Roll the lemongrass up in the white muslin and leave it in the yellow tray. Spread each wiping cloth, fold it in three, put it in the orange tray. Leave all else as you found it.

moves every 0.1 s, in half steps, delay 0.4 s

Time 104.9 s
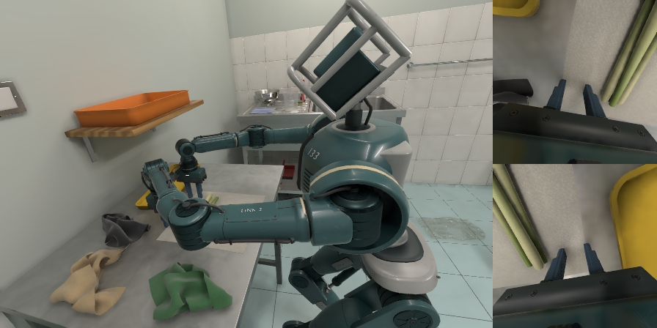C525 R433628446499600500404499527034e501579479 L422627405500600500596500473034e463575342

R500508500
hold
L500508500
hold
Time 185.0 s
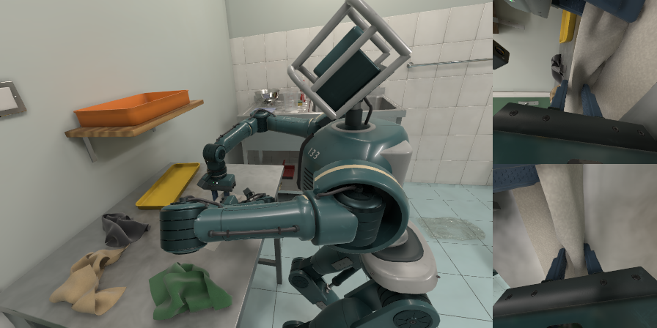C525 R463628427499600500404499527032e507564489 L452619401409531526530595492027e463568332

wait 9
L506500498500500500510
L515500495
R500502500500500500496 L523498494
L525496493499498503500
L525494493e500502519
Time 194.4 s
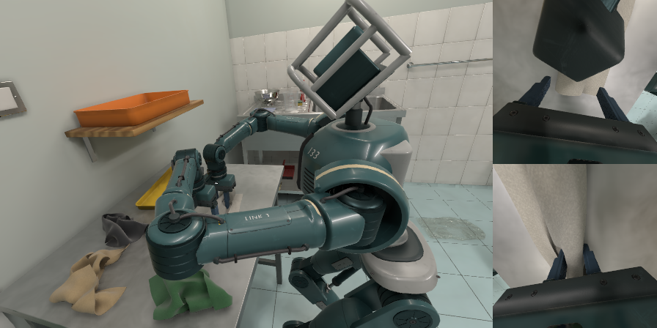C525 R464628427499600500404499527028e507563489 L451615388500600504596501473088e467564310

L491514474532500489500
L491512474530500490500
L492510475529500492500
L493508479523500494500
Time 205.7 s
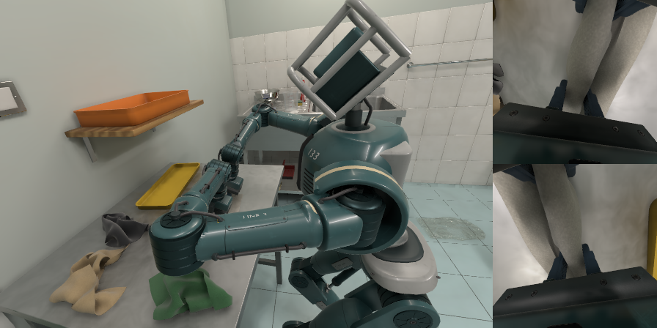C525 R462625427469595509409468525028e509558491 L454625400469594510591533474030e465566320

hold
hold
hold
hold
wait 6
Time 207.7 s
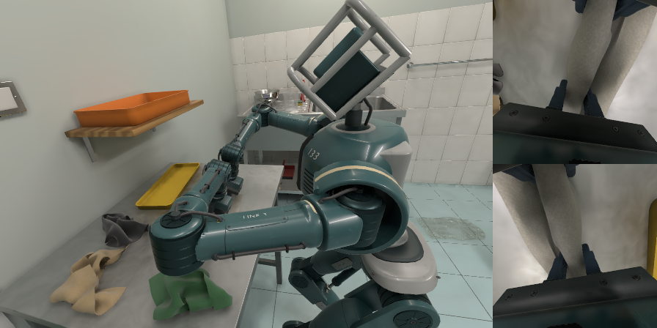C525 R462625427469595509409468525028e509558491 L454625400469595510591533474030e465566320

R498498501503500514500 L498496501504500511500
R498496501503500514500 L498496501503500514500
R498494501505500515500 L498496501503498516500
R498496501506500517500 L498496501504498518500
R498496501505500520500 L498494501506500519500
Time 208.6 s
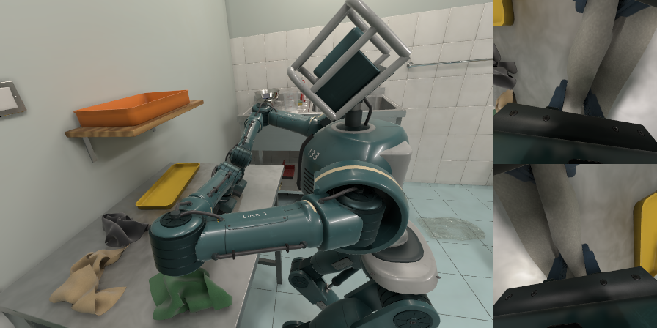C525 R461624428452587513416450523028e509558491 L453623400452587513583550476030e465566319

R498496501506500519500 L498496501506500519500
R498496501506500519500 L498496501506500519500
R498498501505500521500 L498496501506500519500
R498498501505500521500e492500488 L498496501505500521500e498500511
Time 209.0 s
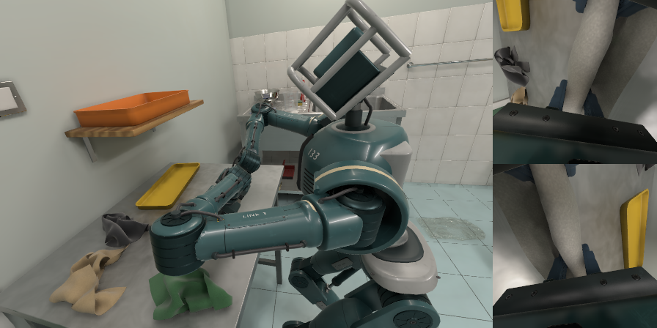C525 R461623428440578517425437521028e508558489 L453622400440578517575563479030e464566320

R498496501506500519500 L498496501505498521500
R498494501506500519500 L498494501507498521500
R499496503506500519500 L498496501506500519500
R498498501506500519500 L498496501506500519500
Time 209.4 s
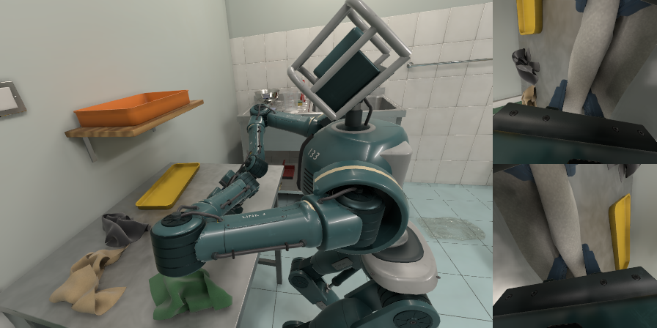C525 R461622428428567520436426518028e507559487 L452621400429567520565574482030e464567321

R498496501507500521500 L498496501505500520500
R498496501507500521500 L498496501505500520500
R498496501506500519500 L498496501506500519500
R498498501505502515500 L500496500506500517500
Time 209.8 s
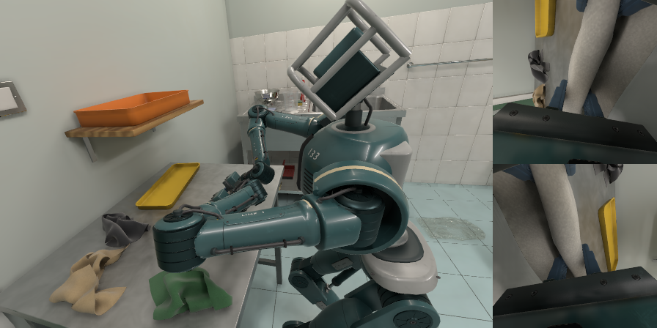C525 R460621428420555522447417515028e505560484 L452621401419555523553584485030e464569324

R498498501505502513500 L500498500505500513500
R500498500504500511500 L500498500504500511500
R500498500503500509500 L500498500503500509500
R500498500503500508500 L500498500503500508500
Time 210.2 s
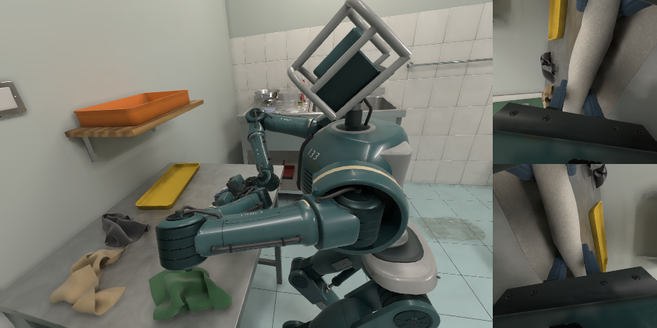C525 R460620428412542524460409511028e502562481 L451620401413542525540591489030e463571326

R498498501502500506500
L500500500501500502500
R500500500
hold
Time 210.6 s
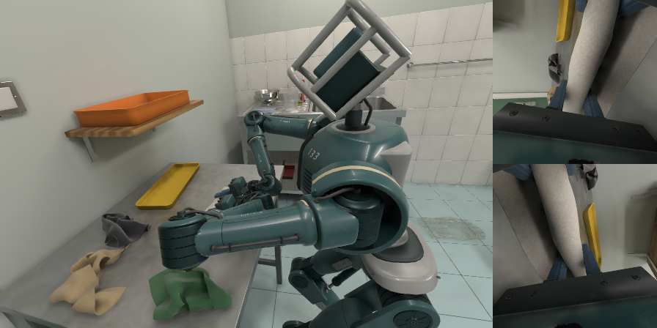C525 R460620428410534525467406509028e501563479 L451619401409534525533594491030e463573328

hold
hold
hold
hold
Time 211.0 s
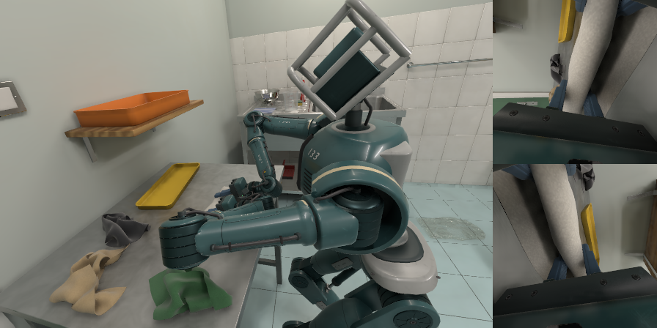C525 R459620428409532526469405508028e501564479 L451619401409532526531595491030e463573328

hold
L500498500500500500509
hold
hold
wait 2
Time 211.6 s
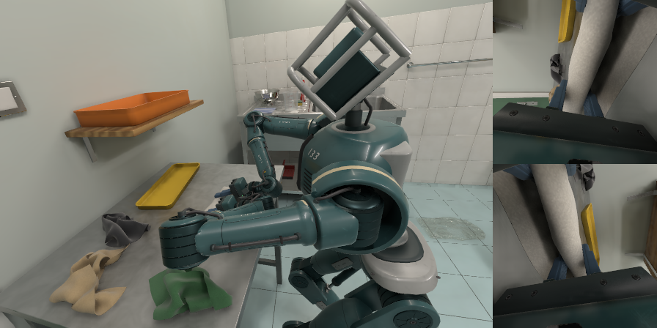C525 R459620428409532526469405508028e501564479 L451619401409533526531595491030e463573328

hold
hold
hold
L509498497
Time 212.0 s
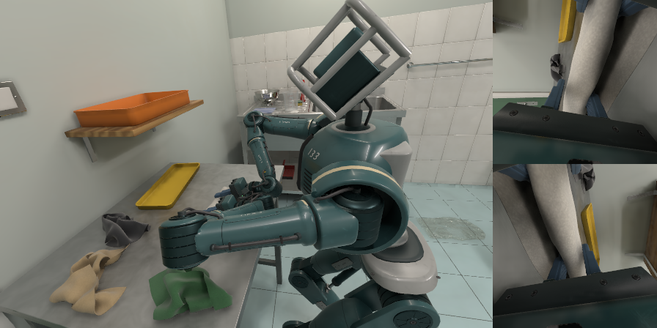C525 R459620428409532526469405508028e501564479 L451619401409533526531595491039e463573328

L521494493e501498508
L529490492e500496513
L531490492
L528492490
L525490492
L515494495
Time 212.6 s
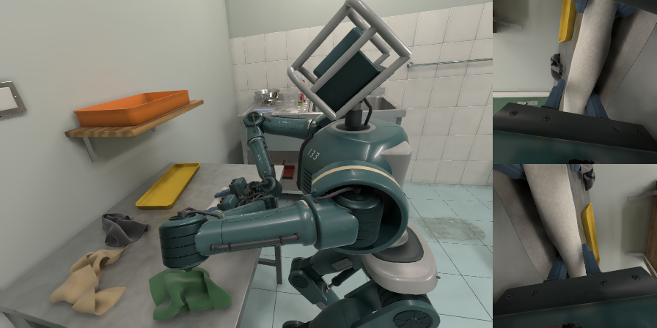C525 R459620428409532526469405508028e501563479 L454618400409533526531595491039e463572329

hold
hold
hold
hold
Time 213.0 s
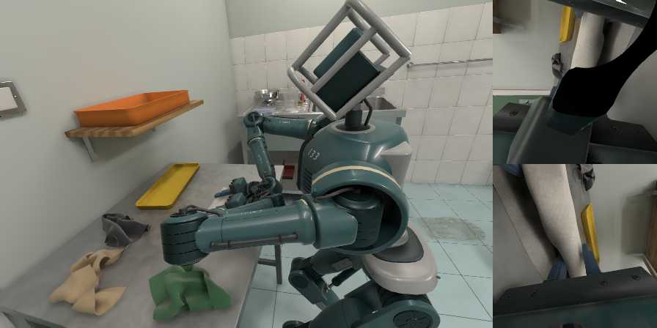C525 R459620428409532526469405508028e501564479 L460616398409533526531595491039e463573330

L501498502497498492540
L501496502495498487540
L500494500494500481540
L500492500494502477532
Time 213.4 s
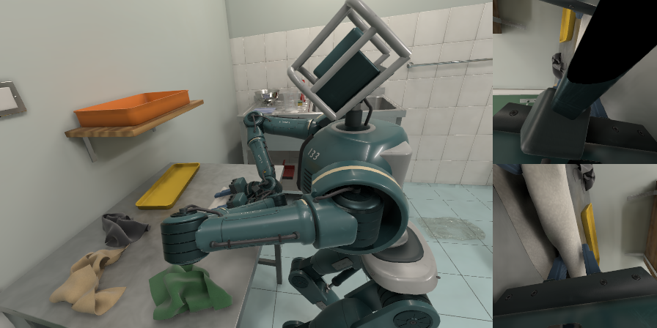C525 R459620428409532526469405508028e501564479 L460616398409533526531595491039e463573331

L498490501492500471500
L500488500489500468500
L500488500488500466500e506472479
Re499496498 L500488500490500465500
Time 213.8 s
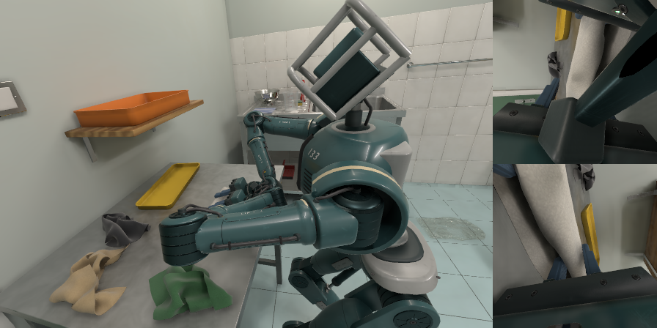C525 R459620428409532526469405508028e501564479 L460615398413543524542590488066e463571327

L497490503490500465500
L492494503490500465500
L489500504490500465500
L486500503490500465500
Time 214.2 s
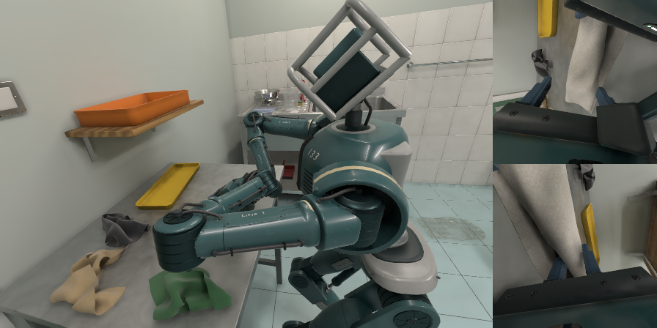C525 R459620428409532526469405508028e501564479 L460613398426564520562577482085e464566322

L486498503490500465500
L489498504490500465500
L489498504490500465500
L489498504490500465500
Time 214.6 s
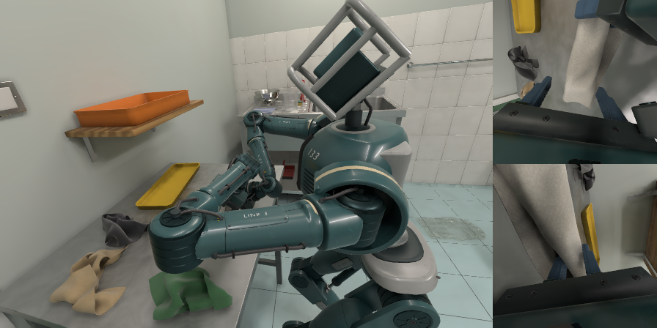C525 R459620428409532526469405508028e501563478 L458612399445582515579557477085e465564319

L489498504490500465500
L491502503491500467500
L492508503493500473500
L496514501492500477500
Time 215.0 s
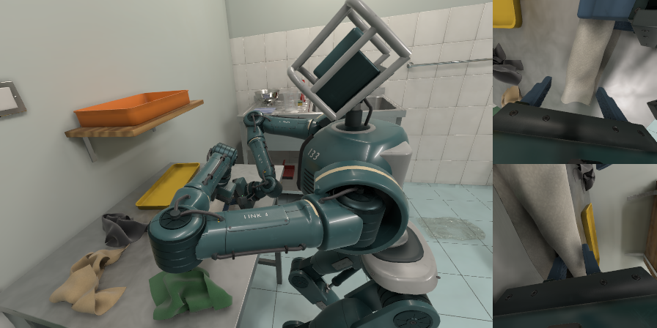C525 R459620428409532526469405508028e501563478 L456611400469595508591532474085e465564321

L500518500494500481500
L500516500495500487500
L500508500497500492500
hold
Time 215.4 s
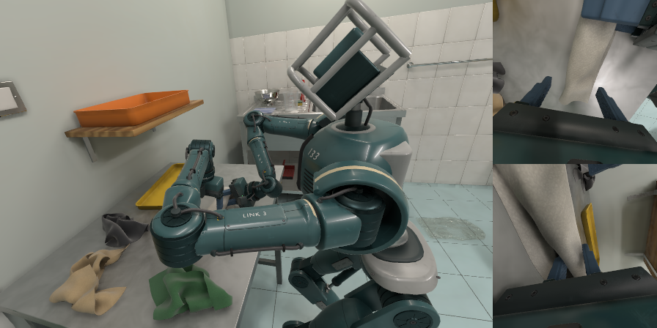C525 R459620428409532526469405508028e501563478 L454612400491600502596509473085e464566325

hold
L503514497
L504528494501498502500
L505540496
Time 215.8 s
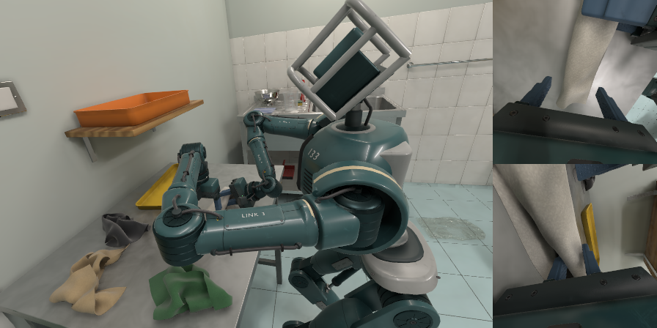C525 R459620428409532526469405508028e501563479 L454615400500600499596499473085e463568326

L504542499e501516489
L502538499502500499500e501512496
L502532499
L500518500
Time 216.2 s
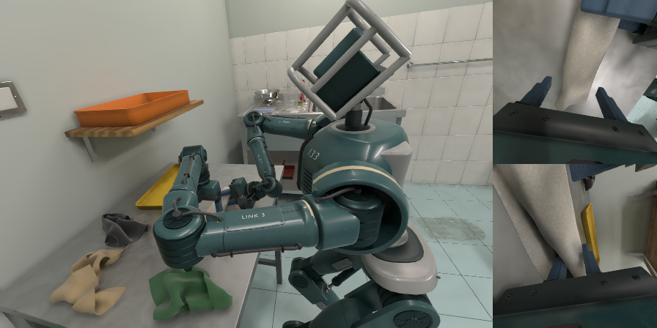C525 R459620428409532526469405508028e501563479 L455619400500600499596500473085e464570325

L499506498
hold
hold
L500500500500500500496
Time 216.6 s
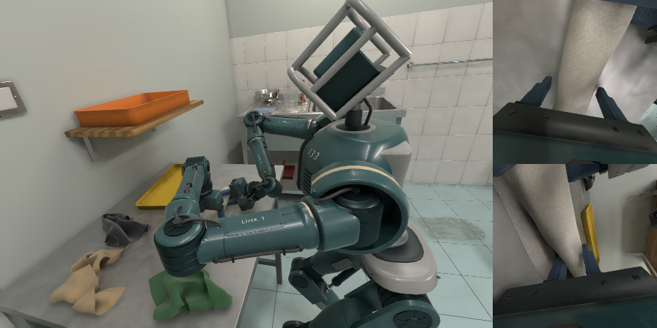C525 R459620428409532526469405508028e501563478 L455626400500600500596500473085e464573324

hold
L500500500500500500496
hold
L500500500500500500496
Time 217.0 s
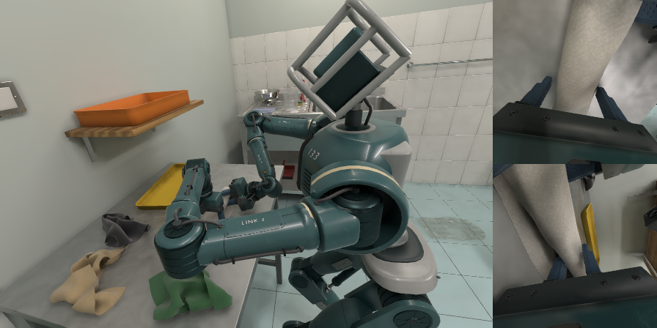C525 R459620428409532526469405508028e501563478 L455627399500600500596500473085e464573324

hold
L500500500500500500496
hold
L500500500500500500496
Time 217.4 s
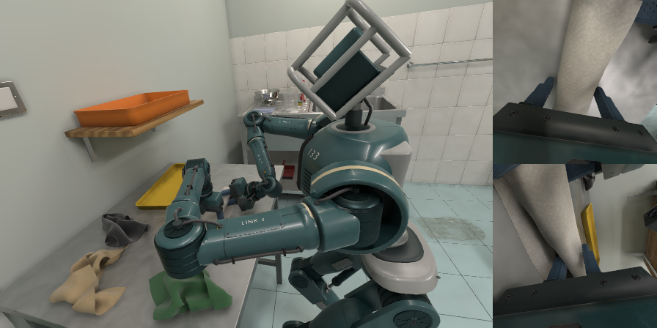C525 R459620428409532526469405508028e501563478 L455627399500600500596500473074e464573324

hold
L500500500500500500496
hold
L500500500500500500496
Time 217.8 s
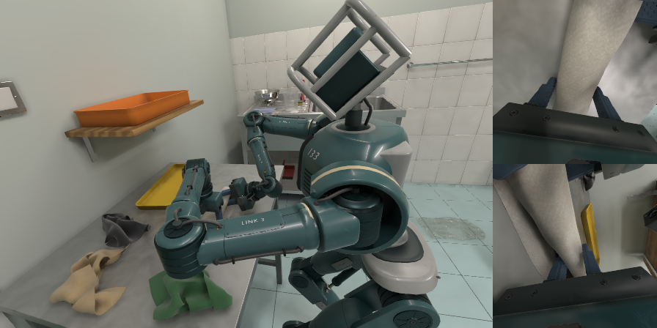C525 R459620428409532526469405508028e501563478 L455627399500600500596500473066e464573324

hold
L500500500500500500496
hold
L500500500500500500496
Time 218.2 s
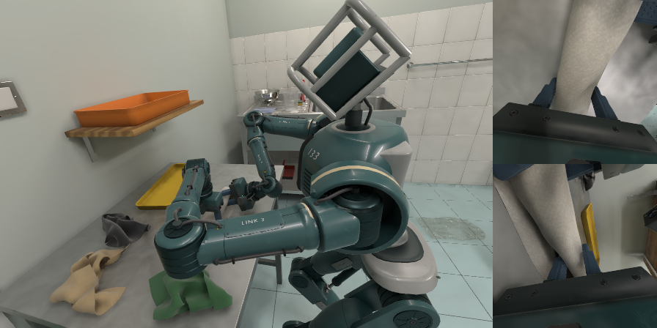C525 R459620428409532526469405508028e501563478 L455627399500600500596500473058e464573324

hold
L500500500500500500496
hold
L500500500500500500496
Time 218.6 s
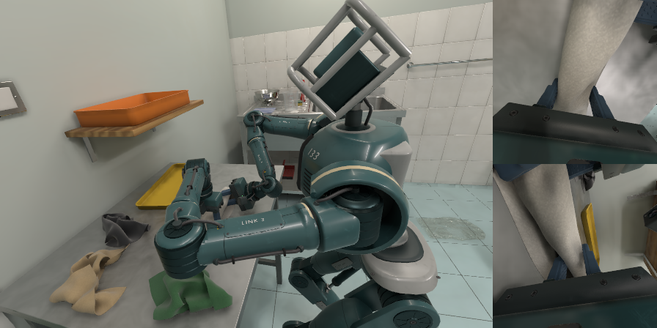C525 R459620428409532526469405508028e501563478 L455627399500600500596500473050e464573324

hold
L500500500500500500496
hold
L500500500500500500496
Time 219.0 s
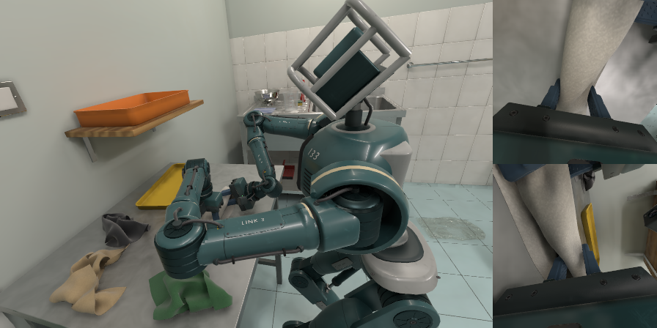C525 R459620428409532526469405508027e501563478 L455627399500600500596500473042e464573324

hold
L500500500500500500496
hold
L500502500500500500496
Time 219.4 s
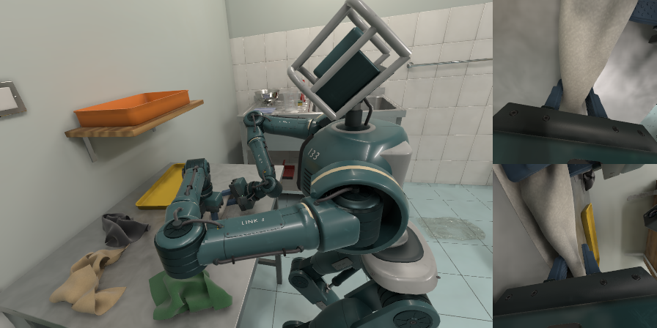C525 R459620428409532526469405508027e501563478 L455627399500600500596500473035e464573324

hold
hold
hold
hold
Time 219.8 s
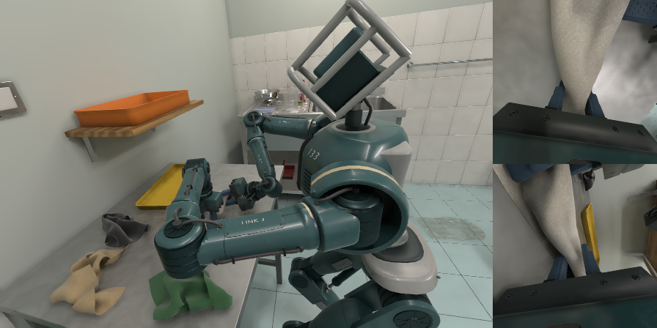C525 R459620428409532526469405508027e501563478 L455627399500600500596500473030e464573324

hold
hold
hold
hold
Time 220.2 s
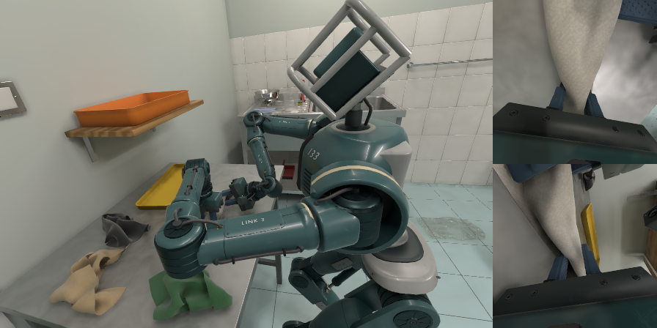C525 R460620428409532526469405508027e501563478 L455627399500600500596500473029e464573324

hold
hold
R500500500 L500500500
R500500500500500500511
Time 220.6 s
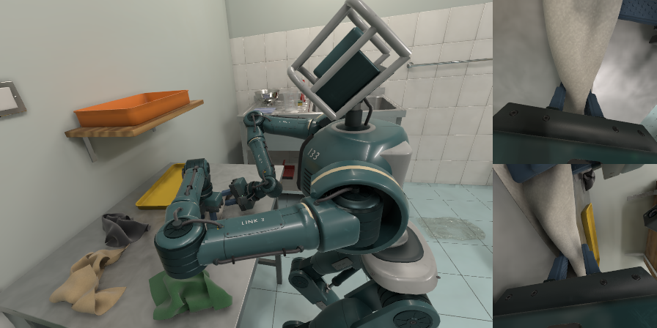C525 R460620428409533526469405508027e501563479 L455627399500600500596500473029e464573324

hold
hold
hold
hold
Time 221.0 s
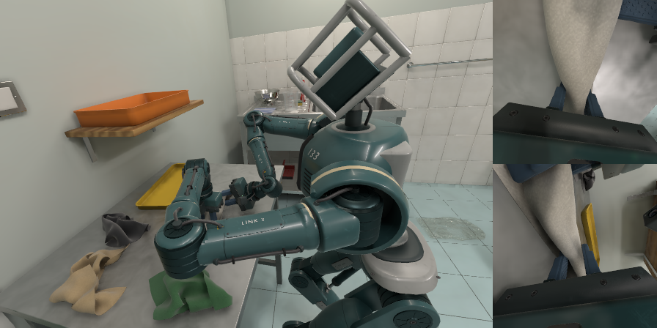C525 R460620428409532526469405508027e501563479 L455627399500600500596500473029e464573324

hold
hold
hold
R502500499
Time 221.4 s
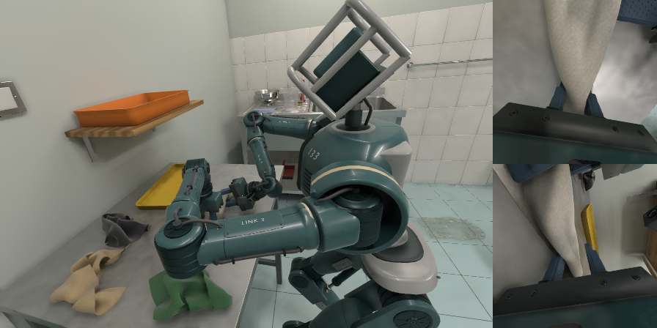C525 R459620428409533526469405508038e501563479 L455627399500600500596500473029e464573324

R511496496
R521492493
R529490492
R531490492
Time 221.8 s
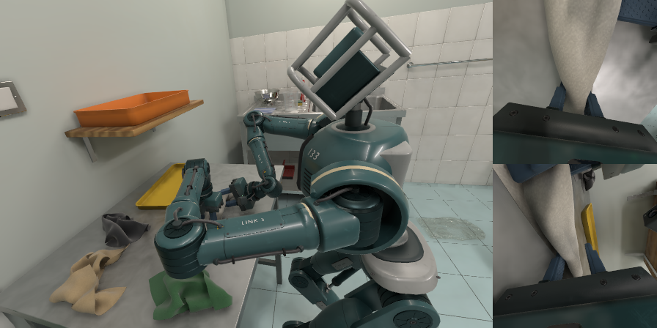C525 R460620428409532526469405508038e501563479 L455627399500600500596500473029e464573324

R529490492
R525492493
R515494495
hold
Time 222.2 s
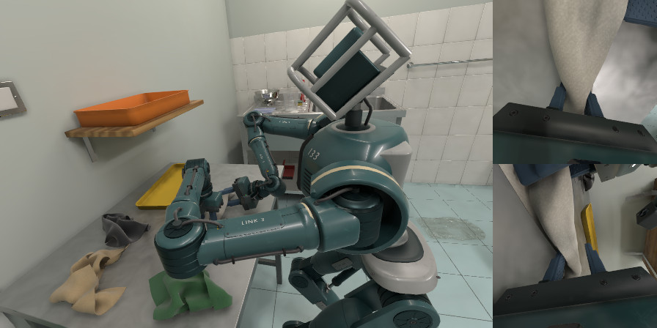C525 R464618427409533526469405509038e500564477 L455627399500600500596500473029e464573324

R500500500
hold
hold
R500498500497500492540
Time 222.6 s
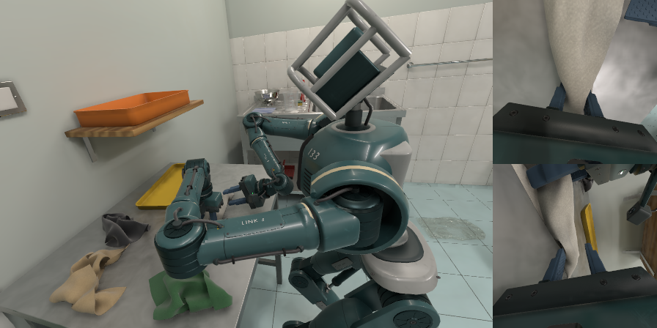C525 R469617426409533525469405509038e500564476 L455627399500600500596500473029e464573324

R500496500495500487540
R500492500494500481540
R500492500492500477538e517480524
R500490500490500472500e520474529
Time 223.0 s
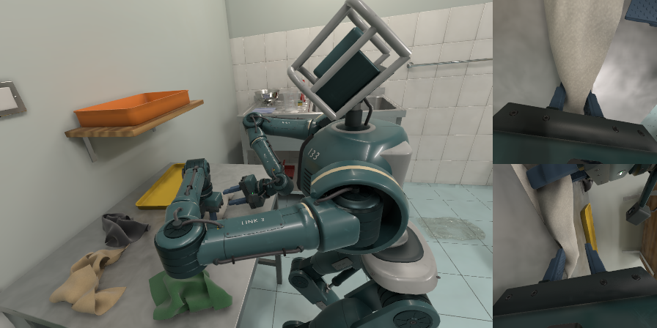C525 R469617426409533526468406509038e500564477 L455627399500600500596500473029e464573324

R500490500491500467500
R500488500490500465500
R502488499488500466500
R498490501488500466500
